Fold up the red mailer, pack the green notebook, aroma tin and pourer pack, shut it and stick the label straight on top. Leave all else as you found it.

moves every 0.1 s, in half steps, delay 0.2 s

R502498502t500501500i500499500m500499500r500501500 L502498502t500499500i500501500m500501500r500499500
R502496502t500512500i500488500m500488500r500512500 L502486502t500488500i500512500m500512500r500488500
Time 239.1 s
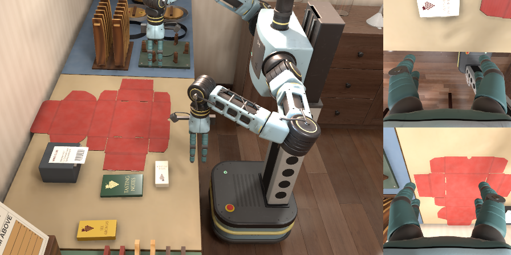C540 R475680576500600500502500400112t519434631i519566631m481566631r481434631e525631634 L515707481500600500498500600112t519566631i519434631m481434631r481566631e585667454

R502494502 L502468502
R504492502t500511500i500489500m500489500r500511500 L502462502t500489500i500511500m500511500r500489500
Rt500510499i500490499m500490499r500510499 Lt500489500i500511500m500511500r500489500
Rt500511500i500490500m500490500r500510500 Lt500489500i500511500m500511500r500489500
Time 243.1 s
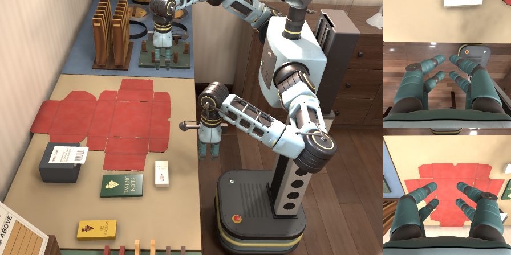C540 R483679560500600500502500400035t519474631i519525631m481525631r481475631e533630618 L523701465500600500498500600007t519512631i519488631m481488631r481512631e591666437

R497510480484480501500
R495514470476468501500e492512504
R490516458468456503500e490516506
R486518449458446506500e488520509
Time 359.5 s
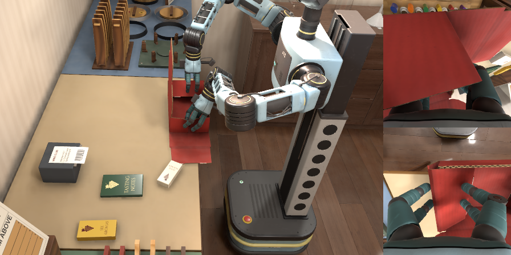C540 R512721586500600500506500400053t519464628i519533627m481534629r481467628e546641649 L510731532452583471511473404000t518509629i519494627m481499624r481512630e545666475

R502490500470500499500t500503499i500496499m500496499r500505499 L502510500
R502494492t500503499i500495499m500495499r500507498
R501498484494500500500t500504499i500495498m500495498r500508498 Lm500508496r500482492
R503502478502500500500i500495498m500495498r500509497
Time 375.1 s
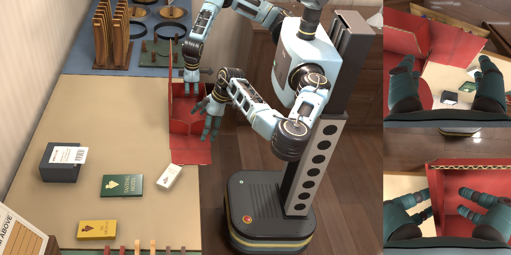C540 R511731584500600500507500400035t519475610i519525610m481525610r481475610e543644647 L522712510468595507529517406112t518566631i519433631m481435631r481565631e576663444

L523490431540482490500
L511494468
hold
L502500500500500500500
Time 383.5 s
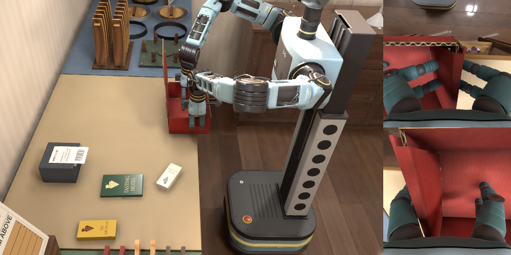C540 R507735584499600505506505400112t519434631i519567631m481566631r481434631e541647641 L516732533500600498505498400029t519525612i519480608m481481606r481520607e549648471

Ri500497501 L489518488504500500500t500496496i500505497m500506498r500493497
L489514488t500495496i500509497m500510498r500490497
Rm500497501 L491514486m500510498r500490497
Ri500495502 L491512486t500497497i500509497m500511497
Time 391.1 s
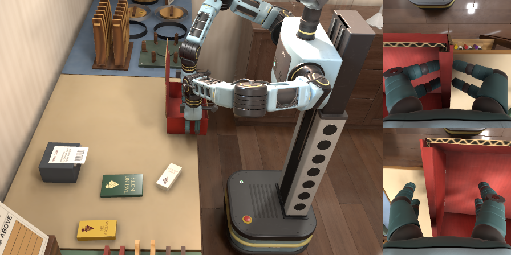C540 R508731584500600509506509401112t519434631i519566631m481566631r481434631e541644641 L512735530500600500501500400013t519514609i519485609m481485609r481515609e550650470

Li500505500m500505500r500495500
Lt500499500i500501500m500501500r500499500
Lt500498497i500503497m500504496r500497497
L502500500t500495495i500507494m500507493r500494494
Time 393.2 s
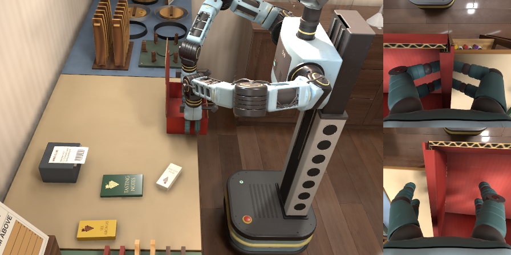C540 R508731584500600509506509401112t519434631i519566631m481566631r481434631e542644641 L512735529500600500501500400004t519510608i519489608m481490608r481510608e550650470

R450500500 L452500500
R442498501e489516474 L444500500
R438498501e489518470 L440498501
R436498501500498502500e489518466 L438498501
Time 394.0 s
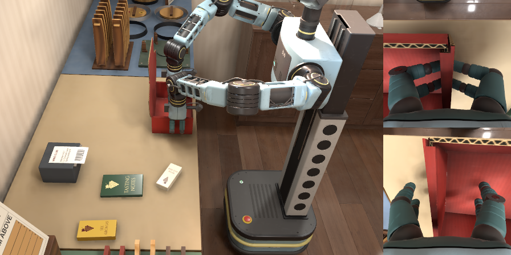C540 R492731584500600509507509401112t519434631i519566631m481566631r481434631e539649634 L497735529501600500501500400004t519510608i519489608m481490608r481510608e546653476

R458498502 L458498502
R472498501 L472498501
hold
L496498500
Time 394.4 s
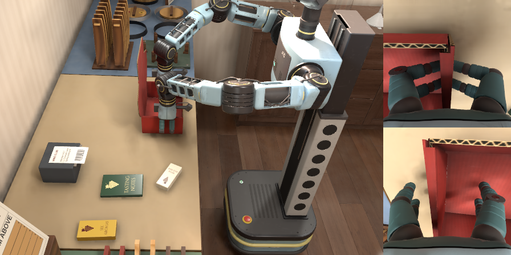C540 R483731584500600509507509401112t519434631i519566631m481566631r481434631e537653629 L488735529501600500501500400004t519510608i519489608m481490608r481510608e543656481

hold
hold
Lt500496498i500506496m500506496r500494496
Lt500499500i500502499m500502499r500498499
Lt500501500i500499500m500499500r500501500
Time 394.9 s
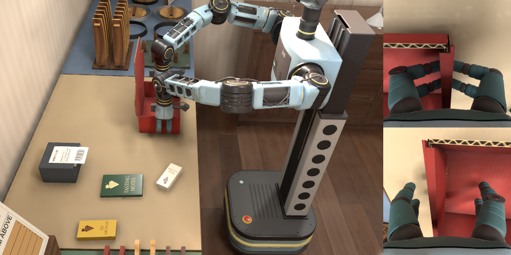C540 R481731584499600509507509401112t519434631i519566631m481566631r481434631e537654628 L486735529500600500501500400004t519510608i519489608m481489608r481510608e543657482

Lt500503500i500497500m500497500r500503500
Lt500505499i500495499m500495499r500505499
Lt500514500i500487500m500487500r500514500
Lt500512500m500487500r500512500
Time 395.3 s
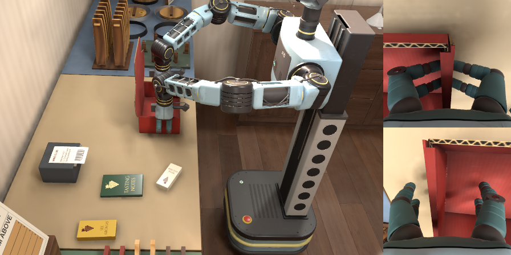C540 R481731584499600509507509401112t519434631i519566631m481566631r481434631e537654628 L486735529500600500501500400008t519512609i519487608m481487609r481512608e543657482

Lt500508501i500492501m500492501r500509501
Lm500497500
hold
hold
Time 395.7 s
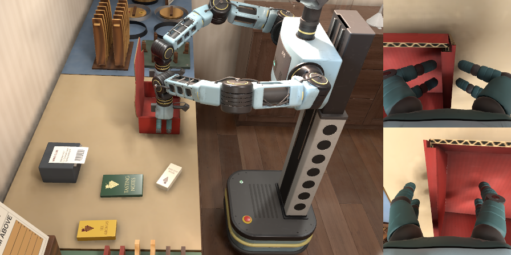C540 R481731584499600509507509401112t519434631i519566631m481566631r481434631e537654628 L486735529500600500501500400032t519524609i519476609m481476609r481524609e543657482

hold
R502496502 L502494500e496494508
R502482502e500486494 L502482500e496480506
R502464502e500468494 L502464500e498464506
R502446500e500454496 L504446500e498454504
R504436500e500446498 L504436500e498446504
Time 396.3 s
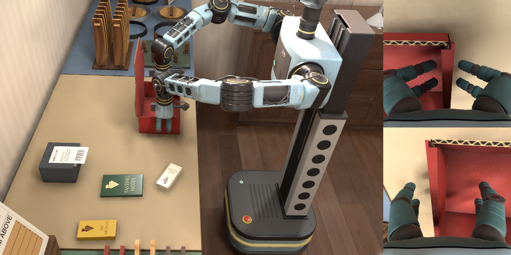C540 R481729584499600509507509401112t519434631i519566631m481566631r481434631e537652628 L486732529500600500501500400032t519524609i519476609m481476609r481524609e543654482

R504434500e500444498 L504434500e498442504
R504438502e500446496 L502438500e498444504
R502448502e500452496 L502448502e498452504
R502454500e498456496 L502454502e496456506
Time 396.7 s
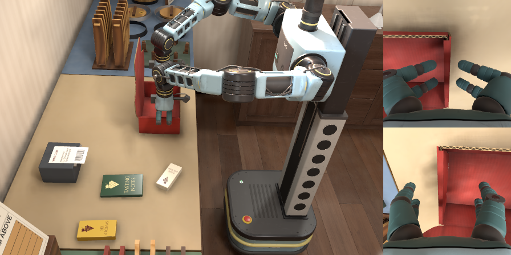C540 R481720584499600509507509401112t519434631i519566631m481566631r481434631e537645628 L486723529500600500501500400032t519524609i519476609m481476609r481524609e543647482

R502466500e498464494 L502466502e496464506
hold
hold
hold
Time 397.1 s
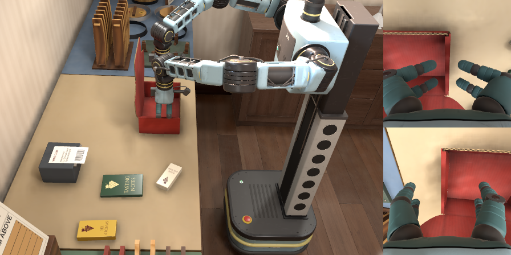C540 R481713584499600509507509401112t519434631i519566631m481566631r481434631e537637628 L486717529500600500501500400032t519524609i519476609m481476609r481524609e543639482

L502498500
hold
hold
R527482533 L513468483t500510508i500489509m500489509r500511509
R553468566 L522440461t500519518i500476522m500476522r500523522
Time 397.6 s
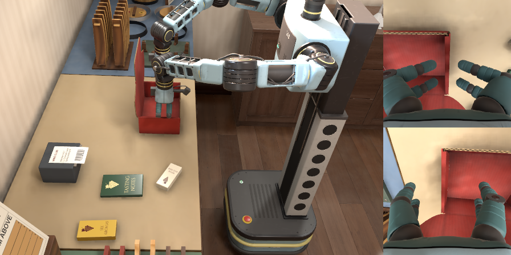C540 R481712584499600509507509401112t519434631i519566631m481566631r481434631e537636628 L486716529500600500501500400032t519524609i519476609m481476609r481524609e543637482

R578464601 L535436424t500533521i500466521m500466521r500534521
R591470620e554450634 L545450394t500529514i500472514m500472514r500528514e552472410
R598478630e566466639 L549468372r500517505e564482401
R598484632e578490641 L550478360t500509501i500490501m500490501r500510501e572490403
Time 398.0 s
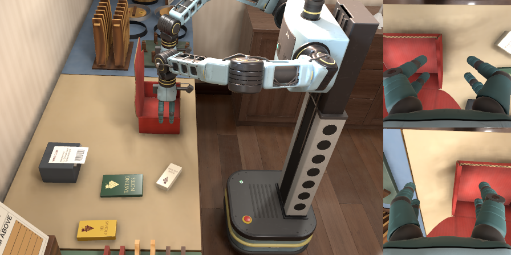C540 R490708597498600509507509401112t519434631i519566631m481566631r481434631e542628645 L490708519499600500501500400091t519554631i519447630m481447630r481553630e548633472

R598486634 L550480356t500504500e580496406
R598486634e602528636 L548482364t500502500
R600486636e616538627 L536486402
R594486628e621560615 L524494445
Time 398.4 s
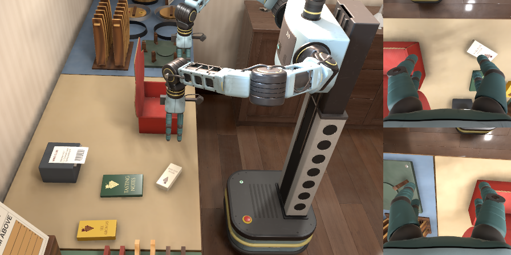C540 R505706618498600508507509401112t519434631i519566631m481566631r481434631e556627668 L498705497499600501501501400110t519563631i519437631m481437631r481563631e561631456

R568492595
R538496554
hold
R506498506 L500500496
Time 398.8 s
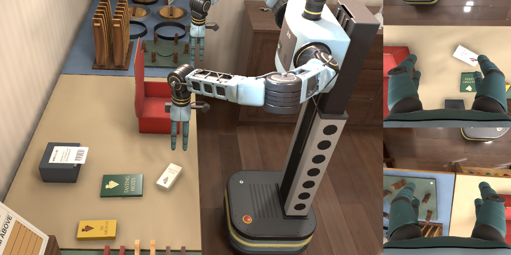C540 R516704634498600508507508401112t519434631i519566631m481566631r481434631e570634681 L500704491500600500501500400110t519563631i519437631m481437631r481563631e565632453

hold
hold
hold
hold
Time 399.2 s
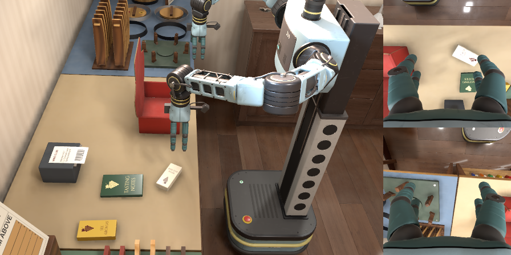C540 R517704635499600509507509401112t519434631i519566631m481566631r481434631e572635683 L500704490500600500501500400110t519563631i519437631m481437631r481563631e565632453

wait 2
Lt500501500i500499500m500499500r500501500
Lt500502500i500498500m500498500r500502500
Lt500503500i500497500m500498500r500503500
Lt500502500m500498500r500502500
hold
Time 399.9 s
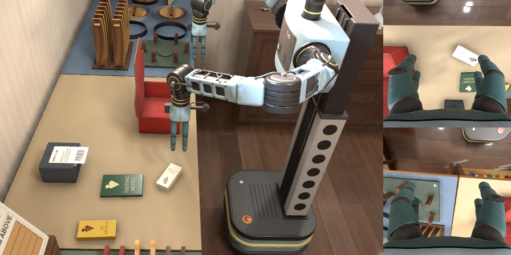C540 R517704636499600509507509401112t519434631i519566631m481566631r481434631e572635683 L500704490500600500501500400112t519566631i519434631m481434631r481566631e565632453

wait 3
B505506497
B514515491
R498500496 B524525485
B532534480
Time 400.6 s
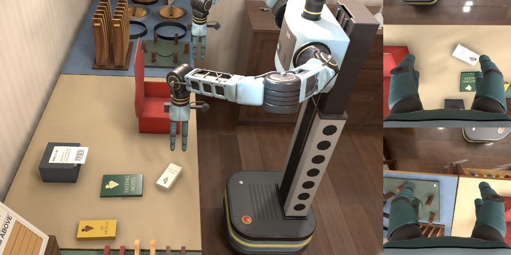C540 R517704635499600508506508401112t519434631i519566631m481566631r481434631e572635682 L499703490500600500501500400112t519566631i519433631m481434631r481566631e564632452

B537541477
B541544475
B541544474
B539542475
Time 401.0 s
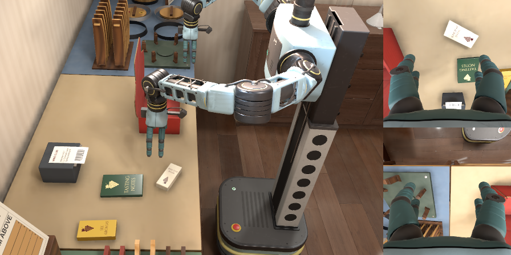C540 R506704626500600509500509400112t519434631i519566631m481566631r481434631e566635671 L479704482500600500495500400112t519566631i519433631m481434631r481566631e545632442

B535537478
B528529483
B519520488
B509510494
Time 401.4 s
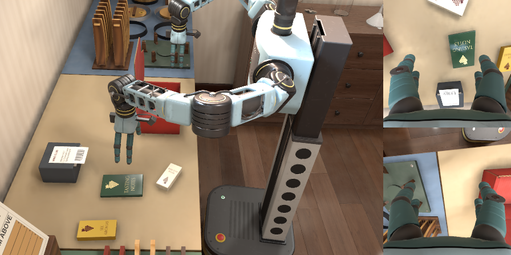C540 R495704616501600509493509401112t519434631i519566631m481566631r481434631e557635657 L458704474500600500487500401112t519566631i519433631m481434631r481566631e520632430

hold
hold
hold
hold
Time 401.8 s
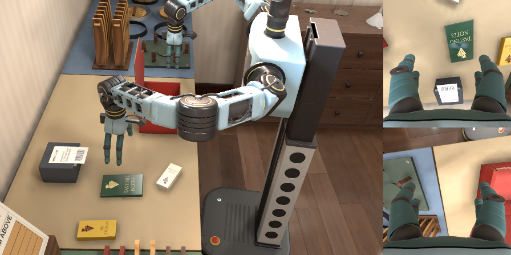C540 R493704615501600509491509401112t519434631i519566631m481566631r481434631e555635653 L454703474500600500486500401112t519566631i519433631m481434631r481566631e512632426

hold
hold
hold
hold
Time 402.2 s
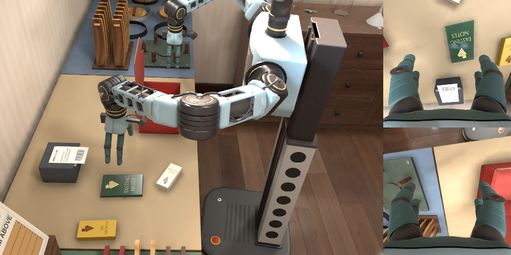C540 R492704615501600509492509401112t519434631i519566631m481566631r481434631e554635653 L453704474500600500486500401112t519566631i519433631m481434631r481566631e512632426

Rt500508500i500492500m500492500r500509500 L508524460500480500500t500498501i500503501m500503501r500498501
Rt500512500i500488500m500488500r500512500 L513554423500464500500t500494502i500510503m500510503r500490503e530536461
Rt500511500r500512500 L512594417500462500500t500497501i500505502m500505502r500495502e526550463
Rt500511499i500490499m500490499r500511499 L511612439500472500500t500493502i500512503m500512503r500488503
